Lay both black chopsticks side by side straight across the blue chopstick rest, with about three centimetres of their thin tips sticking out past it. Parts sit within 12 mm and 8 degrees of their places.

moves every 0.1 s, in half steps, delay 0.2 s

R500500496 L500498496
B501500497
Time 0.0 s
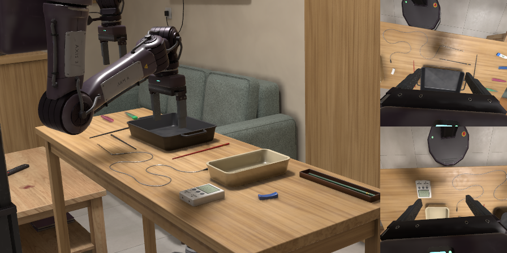C515 R480597609500600500442500582110e429569539 L433571709500600500442500582110e370462699

R500498498 B502502490
B505504480
B507505470
B510506461
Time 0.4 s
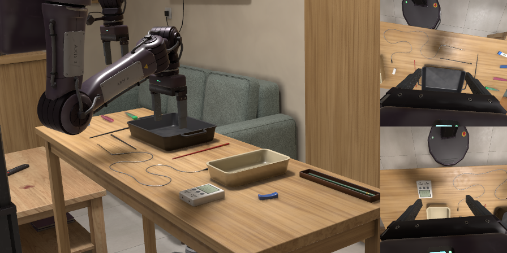C515 R480597608500600500444500583110e428569539 L435571709500600500443500582110e372462699

B512508453
B514509445
B515509438
B517510432
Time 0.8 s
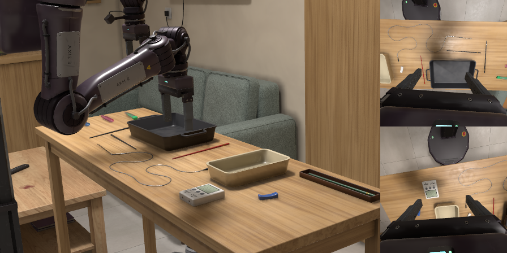C515 R486597601500600500455500589110e426569540 L455571708500600500455500589110e388462706

B518511428
B518512425
B519512422
B520512421
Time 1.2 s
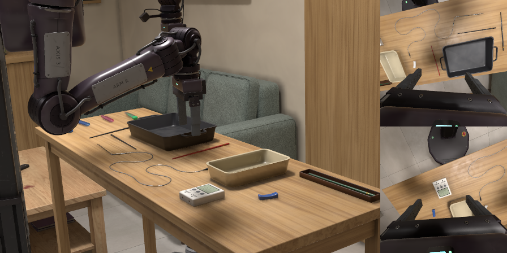C515 R493597589500600500475500597110e422569542 L486571699500600500475500597110e419462711

R498500496 B520512422
B519512423
B518512426
B517511430
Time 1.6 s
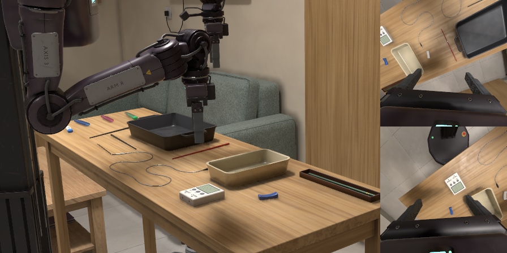C515 R498597573500600500499500600110e417569545 L517571682500600500499500600110e455462710

B516510435
B515509442
B513508449
B510507457
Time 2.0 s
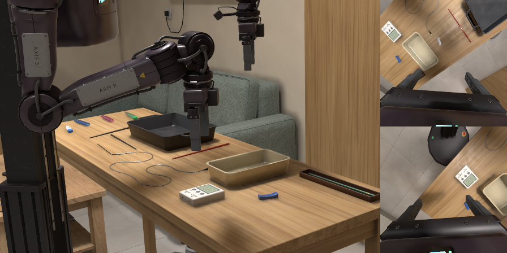C515 R499597560500600500518500598110e414569548 L538571664500600500518500598110e487462702

B508506466
B506504476
B504502485
hold
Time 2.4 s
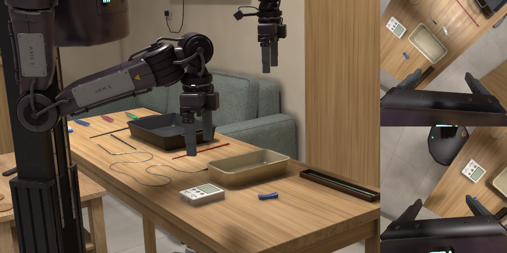C515 R499597551500600500532500595110e412569551 L552571648500600500531500595110e505462693

hold
hold
hold
hold
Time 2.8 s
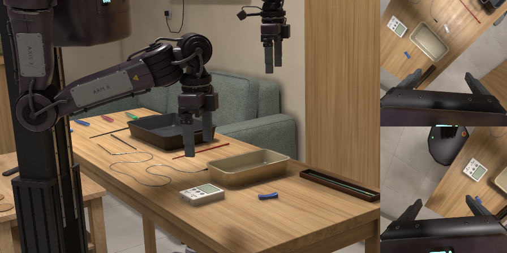C515 R498597549500600500534500594110e412569551 L554571645500600500534500594110e509462691

hold
hold
hold
hold
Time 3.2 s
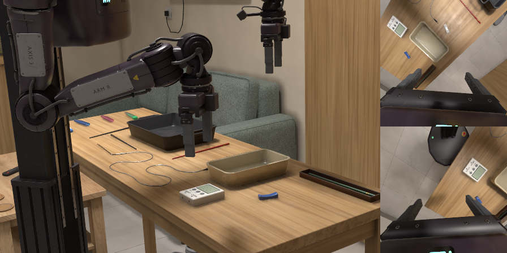C515 R498597549500600500534500594110e412569551 L554571645500600500534500594110e509462691

L477504516500496500460
L455512536500492500460
L438520552500488500460
L429522560500486498460
L433520556500486500460
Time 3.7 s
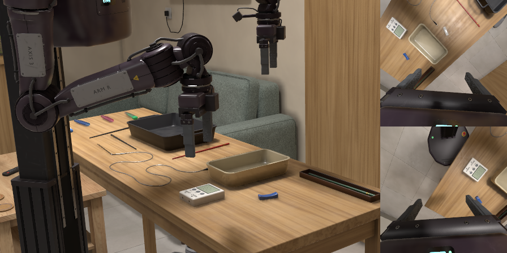C515 R498597549500600500534500594110e412569551 L549572649500600500531500595108e506463696

L442518545500488500460
L445518541502488500460e451528538
L447518539502490500472e459482516
L445516543502490500500e464442497
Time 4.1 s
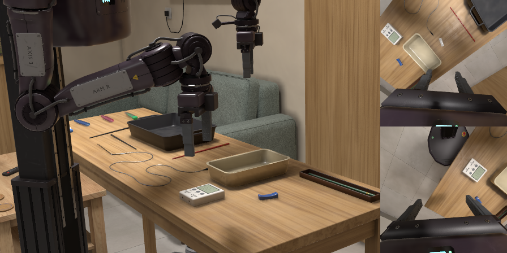C515 R498597550500600500534500594110e412569551 L536577661500600499521501598050e492474711

L442516547500488500500e465436489
L432520554500486502500e463442489
L423524563500484500500e461448487
L420526567500484500500e463454487
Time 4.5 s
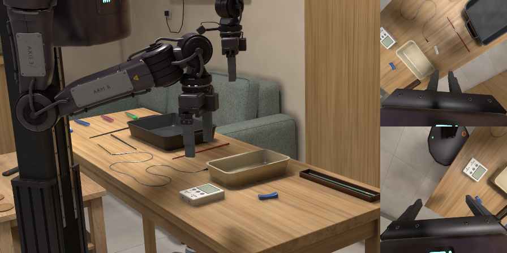C515 R498597549500600500534500594110e412569551 L524582670500600500513500599022e483465712

L420526567500484500500e471464486
L419526565500484500500
L421526565500484500500
L419526565500484500500
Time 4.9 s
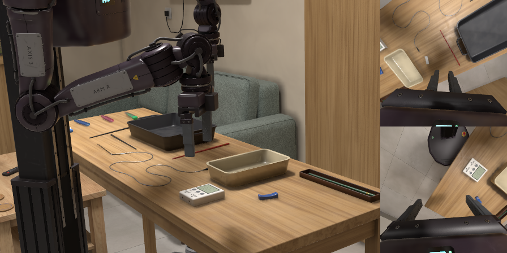C515 R498597549500600500534500594110e412569551 L508588685500600500501500600022e475455709

L420526567500484500500
L420526567502484500500
L419526565502484502500
L419526563500484500500
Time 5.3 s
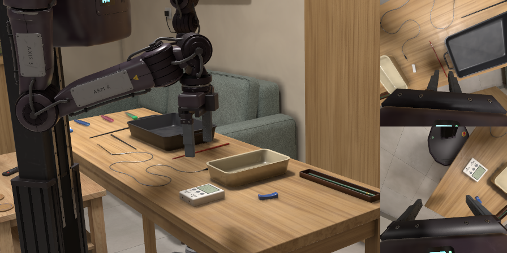C515 R498597549500600500534500594110e412569551 L493593698500600499490501599022e472451708

L419526565500484500500
L421526565500484500500
L421526565500484500500
L421526565500484500500
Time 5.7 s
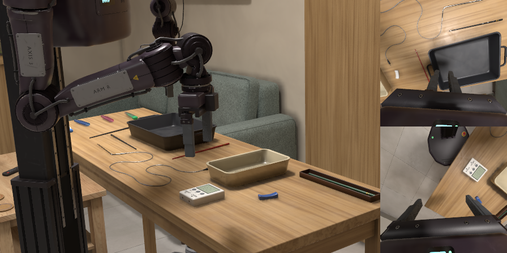C515 R498597549500600500534500594110e412569551 L474600715500600500476500597022e471455711

L421526563500484500500
L421526563502484500500
L421524565502484500500
L421526565500482500500e520576520
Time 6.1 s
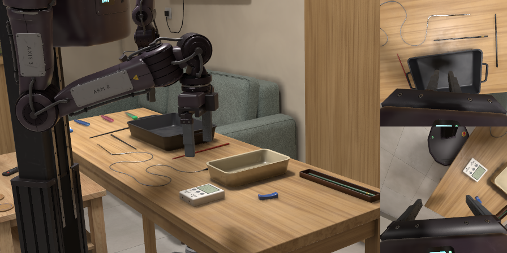C515 R498597549500600500534500594110e412569551 L457606730500600499464501593022e472464715

L420526567502482500500e534602517
L420526567502484500500e533628511
L423526567502486500500
L425528561500484500500e482636500
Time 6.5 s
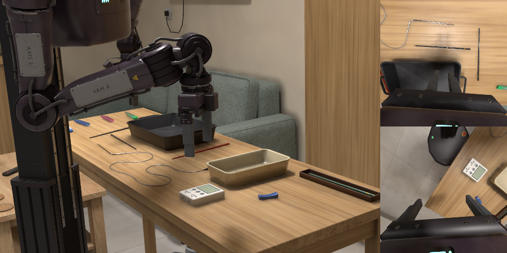C515 R498597549500600500534500594110e412569551 L440612745500600500452500588022e476482720

L431528556500484498500e451616496
L436528546500486498500e433584496
L453528534502490498500e436554498
L462528529502492500500e438534497
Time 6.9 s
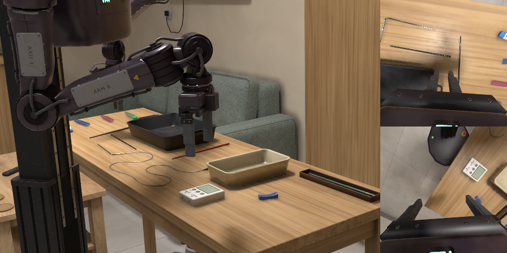C515 R498597549500600500534500594110e412569551 L426618758499600499444500583022e473510720

L468532525502492500500e430522498
L475548518502492500500e423518495
L485560513502494500500e425524488
L493554509e440528483
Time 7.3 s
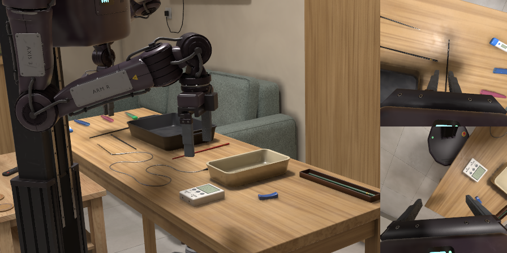C515 R498597549500600500534500594110e412569551 L415626766500600499437501577022e457519720

L498540502e460526483
L502520498
hold
hold
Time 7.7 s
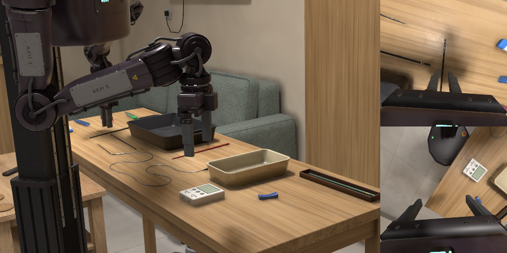C515 R498597549500600500534500594110e412569551 L412638768500600499435501576022e444524717

hold
hold
hold
L498498496
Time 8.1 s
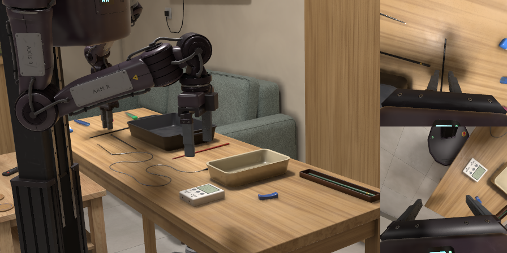C515 R498597549500600500534500594110e412569551 L413638768500600500435500576022e444525716

hold
L500496496
hold
hold
hold
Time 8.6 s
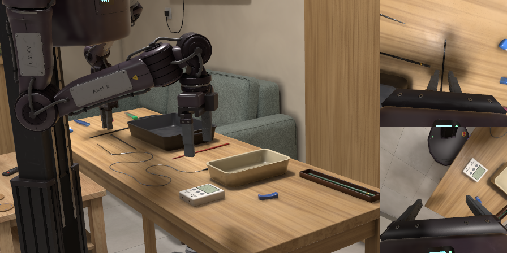C515 R498597549500600500534500594110e412569551 L412638768500600500435500576022e444525717

L500502496
L502506496
L502508496
L500508496
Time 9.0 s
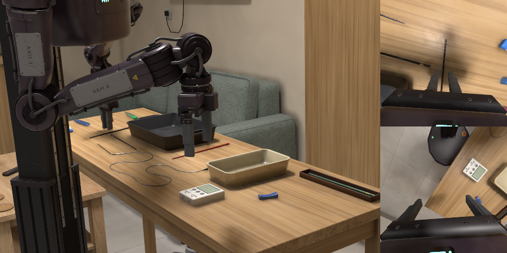C515 R498597549500600500534500594110e412569551 L413639768500600500435500576022e444525716

L500508498
L500508498e492500497
L500508498
L498508498
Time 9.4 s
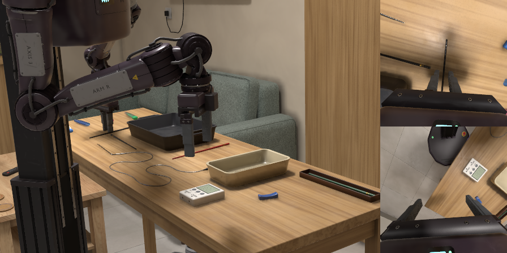C515 R498597549500600500534500594110e412569551 L413641768500600500435500576022e443526715

L500510498
L500510498
L500508498e492504495
L500498498e502498502
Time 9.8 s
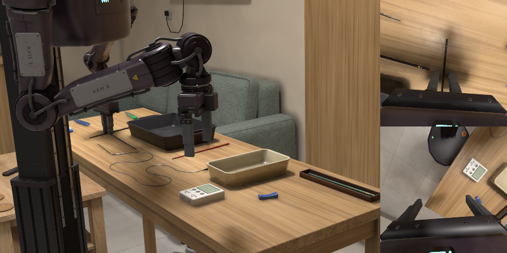C515 R498597549500600500534500594110e412569551 L413643768500600500435500576022e440528714

Le504502502
hold
hold
hold
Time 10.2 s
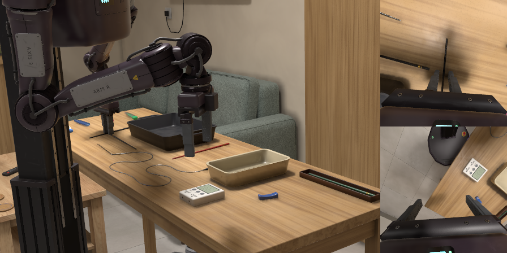C515 R498597550500600500534500594110e412569551 L413643768500600500435500576022e440528714

hold
L498498496500500500478
hold
hold
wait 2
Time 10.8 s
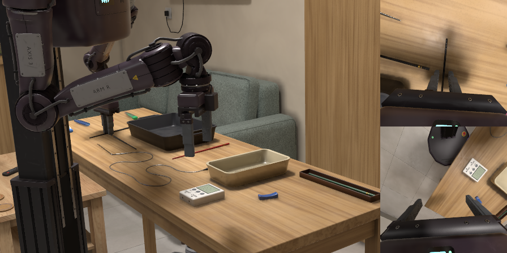C515 R498597549500600500534500594110e412569551 L413643768500600500435500576022e440528714

hold
hold
hold
L500470498
L500440496
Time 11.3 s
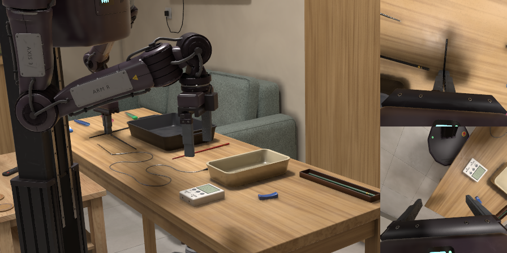C515 R498597549500600500534500594110e412569551 L413643768500600500435500576004e440528714

L505418494500504500500
L511412483500508500500
L528430455500516500500
L546456428498522500500
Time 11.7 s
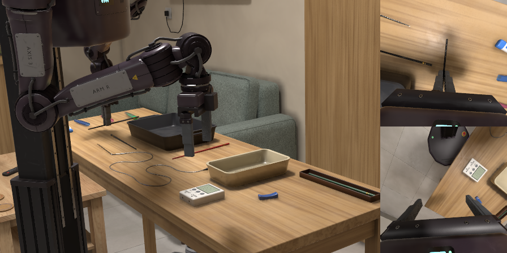C515 R498597550500600500534500594110e412569551 L413632767500600500435500576004e450518720

L557478415498524500500
L558494411498526500500
L558502409498526502500
L557500411500526502500
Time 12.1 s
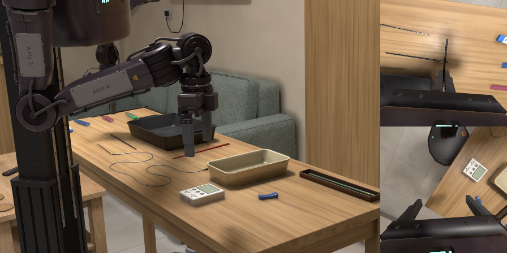C515 R498597549500600500534500594110e412569551 L422621754500600500448500585004e470504722

L557500413500524500500
L557500411498524500500
L557500411498526500500
L557500413500526500500
